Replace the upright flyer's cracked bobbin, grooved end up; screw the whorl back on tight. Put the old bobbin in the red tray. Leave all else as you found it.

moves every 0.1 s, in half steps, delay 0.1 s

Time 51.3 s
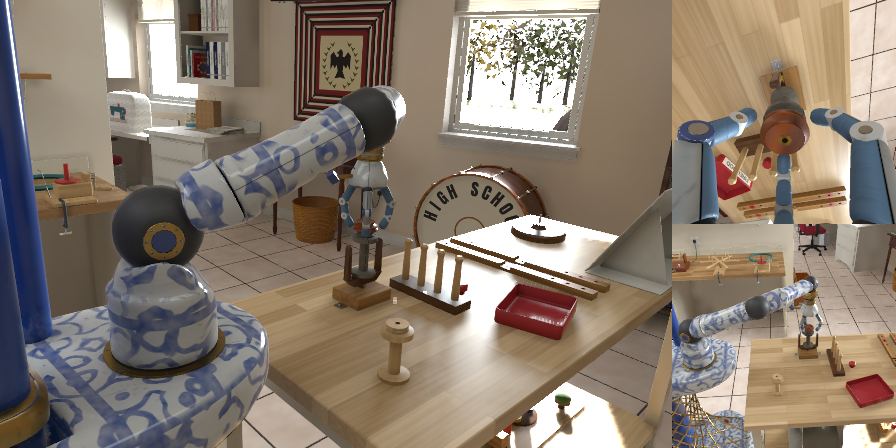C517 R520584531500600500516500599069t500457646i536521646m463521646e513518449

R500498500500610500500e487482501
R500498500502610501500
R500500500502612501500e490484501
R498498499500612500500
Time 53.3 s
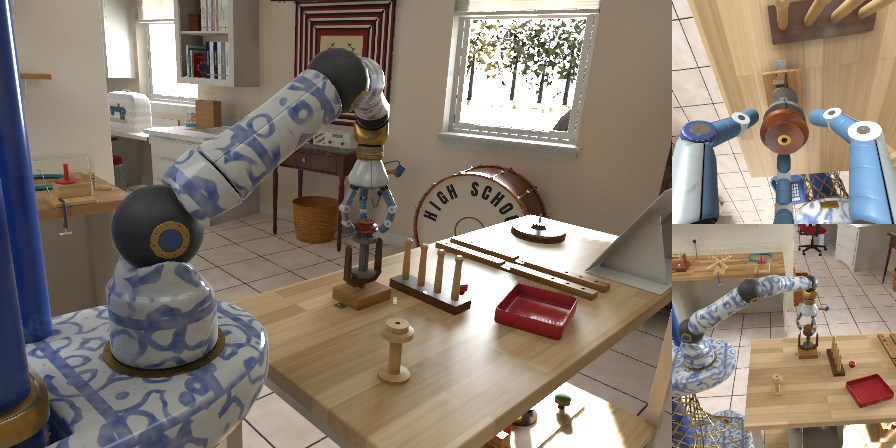C517 R520584531500600500509500400061t500461646i533519646m466519647e502505453

Rt500512500i491494500m510494500
R498500499500490500500t500504499i495496499m507497498
R498500499500454500500t500514494i482489492m519489491
R501502498500414500500t500523489i470482483m530483483e517516492
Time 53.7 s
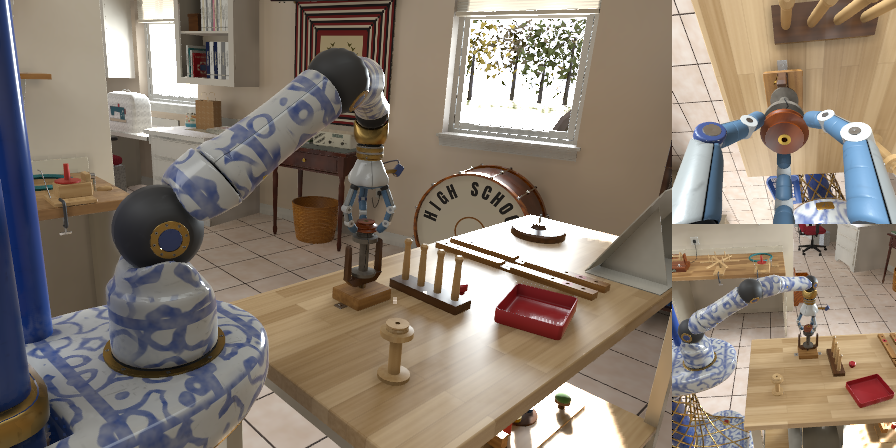C517 R520584531500600500516500401051t500467647i529517647m471517647e502505453

R501502498500392500500t500526488i467482481m532481481
R500500500500388500500e521520492
R500500500498390499500m531482483
R500500500498390499500e518520495
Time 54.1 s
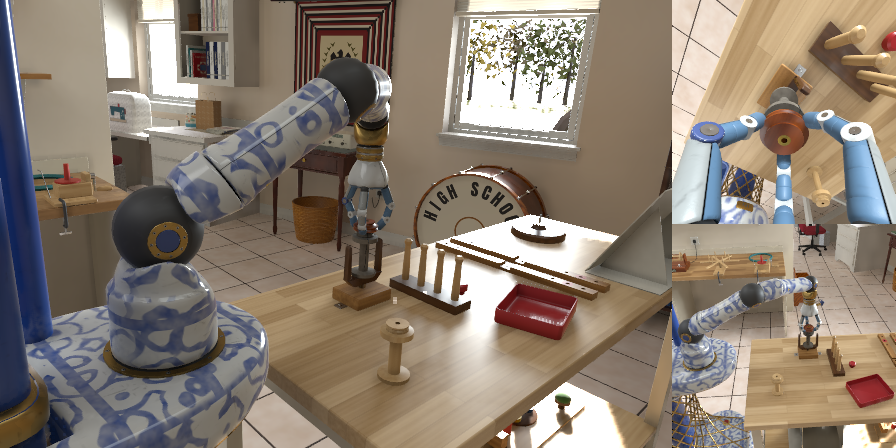C517 R520584531500600500580500439048t500468646i528516646m472516646e505508451

R501500498500388500500
R501500498500388500500
R501500498500388500500e515520495
R501500498500388500500
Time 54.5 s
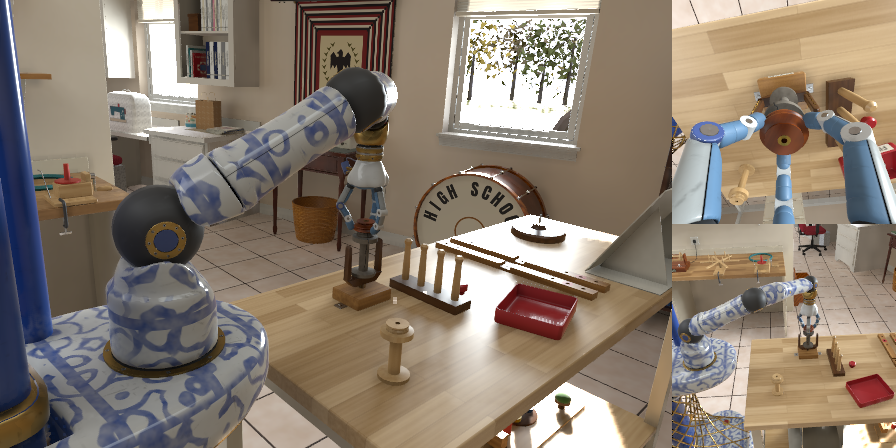C517 R520584531500600500599500515048t500468646i528516646m472516646e508511450

R501500498500390500500e515520495
R501500498498390499500
R500500500498388499500e513522499
R501500498500388500500
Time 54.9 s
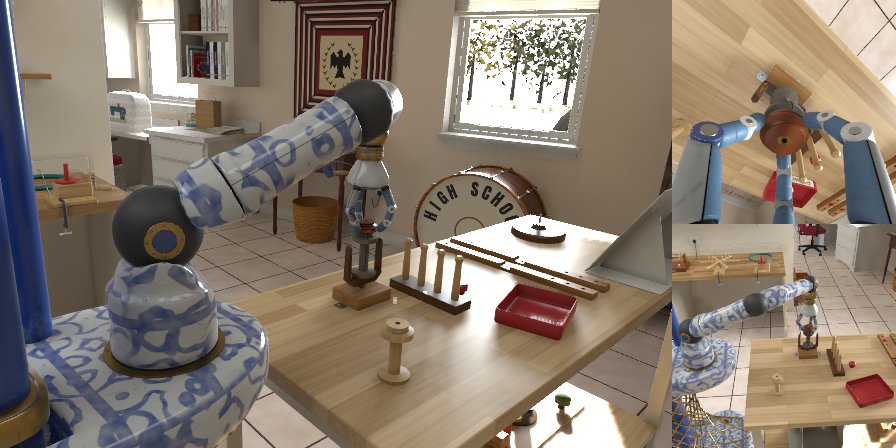C517 R520584531500600500558500581048t500468646i528516646m472516646e511515449

R501500498500388500500
R501500498498390499500e510520499
R500500500498390499500
R500500500500388500500
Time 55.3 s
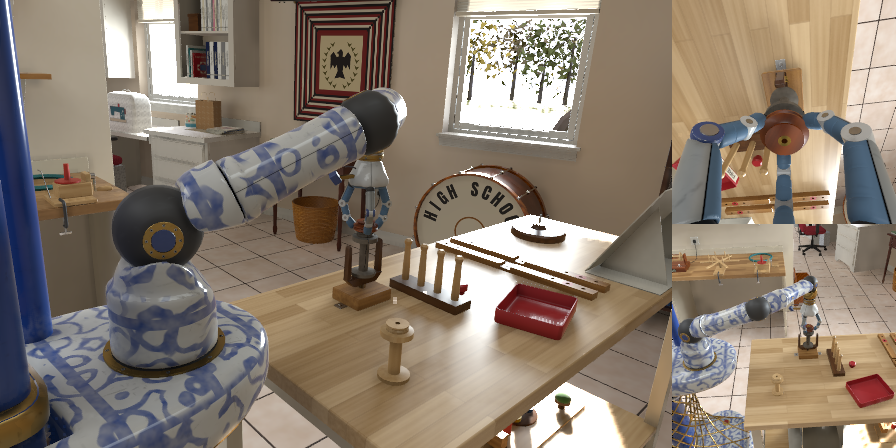C517 R520584531500600500482500598048t500469646i528516646m472516646e514519449

R500500500500388500500e507518500
R500502500500388500500
R501500498500390500500e507518500
R500502500500390500500
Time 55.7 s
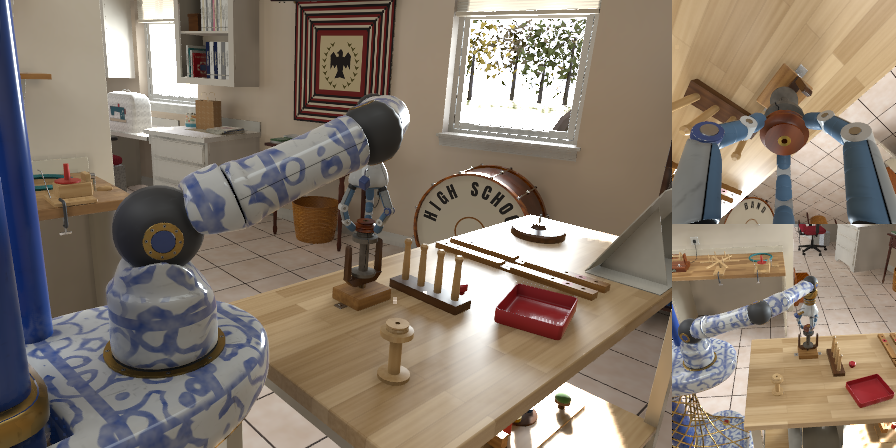C517 R520584531500600500422500563048t500469646i528517646m472516646e515523449

R500502500498388499500m532483482e504516500
R498500499499388497500
R498502499500388500500e506514499
R499502497500388500500
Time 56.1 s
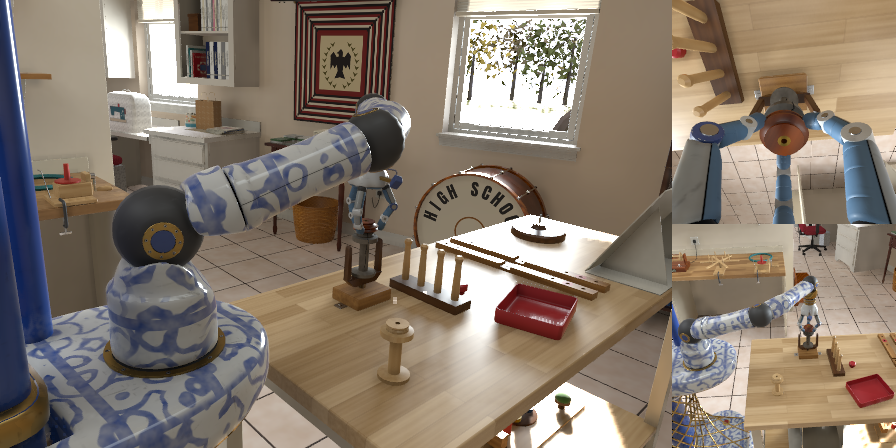C517 R520584531500600500402500479048t500468646i527516646m471516646e516526449

R499502497500388500500e507516497
R499502497500390500500
R499502497500390500500e505514503
R499502497498396499500
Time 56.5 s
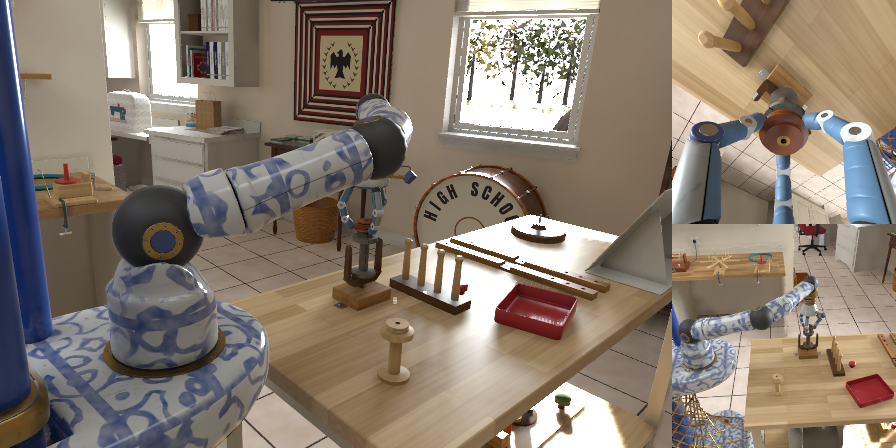C517 R520584531500600500447500415048t500468646i527516646m471515646e517529449

R499502497500432500500
R499502497500472500500
hold
hold
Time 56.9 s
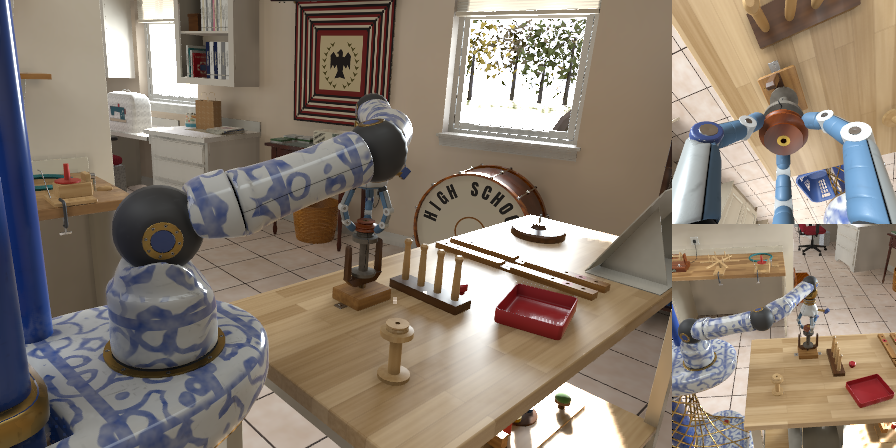C517 R520584531500600500485500401048t500468646i528516646m472515646e518530449

Rt500519493i476487489m525487489
R499502497500504500500t500507498i491495497m509495497
R499502497500506500500t500499500i500500501m499500500
Rt500499500i501501500m499501500
R500502500499504502500t500499500i501502500m499501500
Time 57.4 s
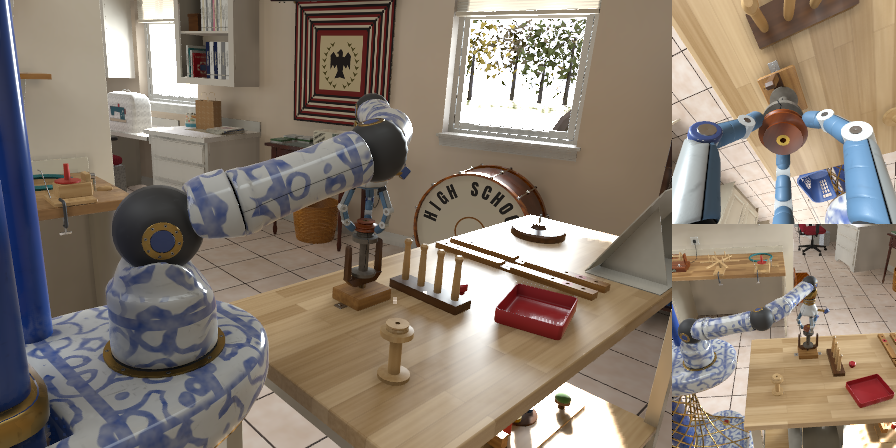C517 R520584531500600501484501401052t500465646i529516646m470516646e518530449

R500502500499512502500t500499500i501502500m499501500e501506503
R500500500500548500500t500495500i505503500m495503500
R501500498500586500500t500492500i506504500m493505500e499494497
R500498500500608500500t500494500i506503500m494504500
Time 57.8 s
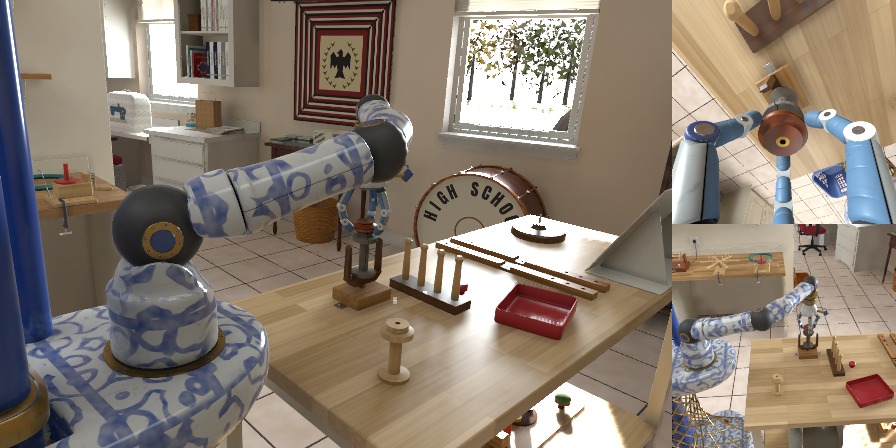C517 R520584531500600500462500408058t500462646i532518646m468518646e518530449

R500498500500612500500i504502500e497492501
R500498500500612500500
R500500500500610500500
R500498500500612500500e494486501
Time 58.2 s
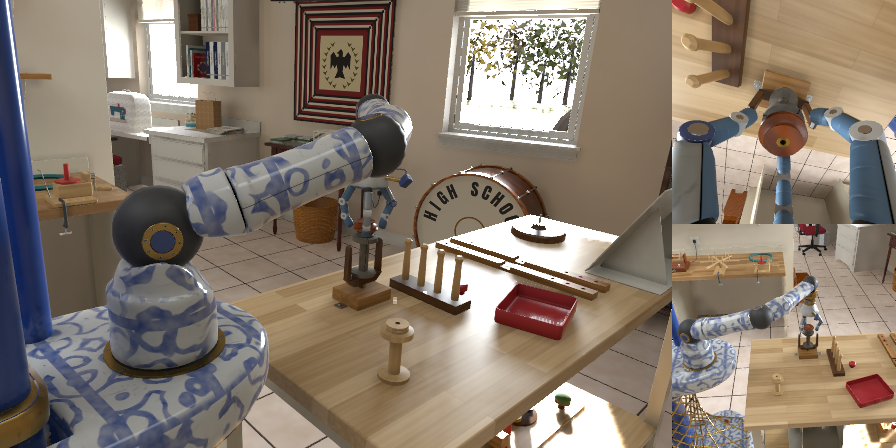C517 R520584531500600500411500454068t500458646i536521646m463521646e517528449

R500498500500612500500
R500500500500610500500
R500500500500610500500e494486501
R500498500500610500500
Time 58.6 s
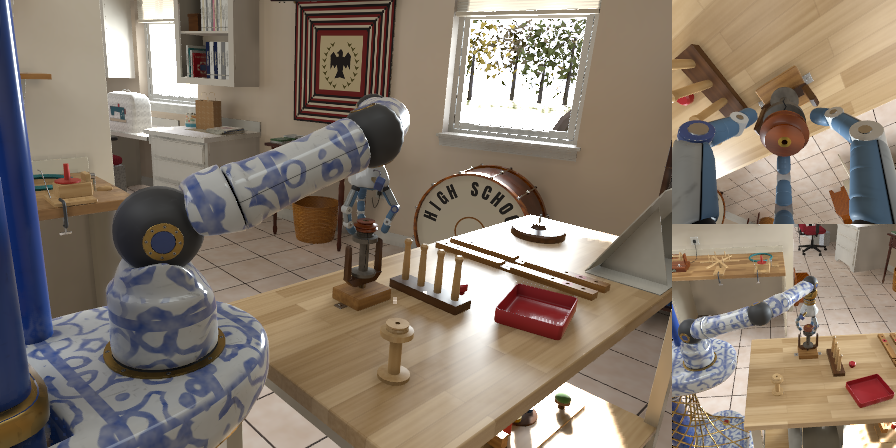C517 R520584531500600500405500532069t500458646i537521646m463521646e516524449

R500498500502612501500e497488498
R500498500502612501500
R500500500500610500500
R500500500500610500500e491484504
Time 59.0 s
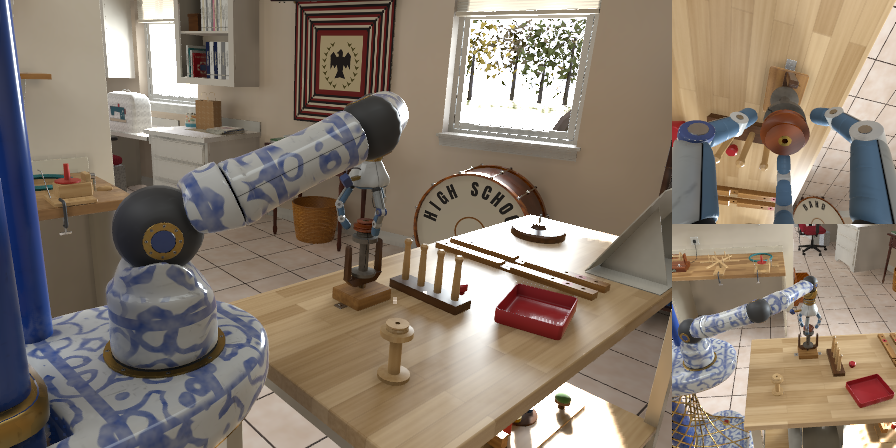C517 R520584531500600500467500594069t500458646i537521646m463521646e515521449

R500498500500610500500
R500498500502612501500
R500498500502612501500e492484502
R498500499502610501500
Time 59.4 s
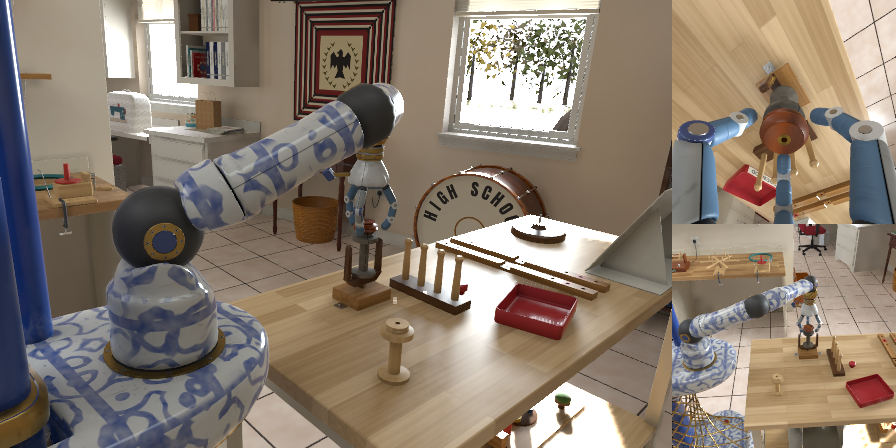C517 R520584531500600500545500590069t500458646i537521646m463521646e512517449

R500500500500610500500
R500498500500612500500e488484504
R499498502502612501500
R500500500502610501500
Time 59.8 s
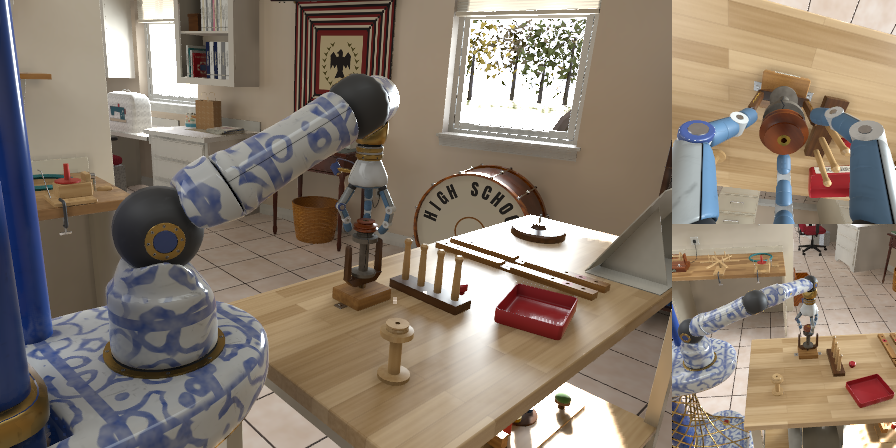C517 R520584531500600500592500540069t500458646i537521646m463521646e510514450

R500498500500610500500e486482503
R500498500500612500500
R500500500502610501500
R500500500502612501500e485482505
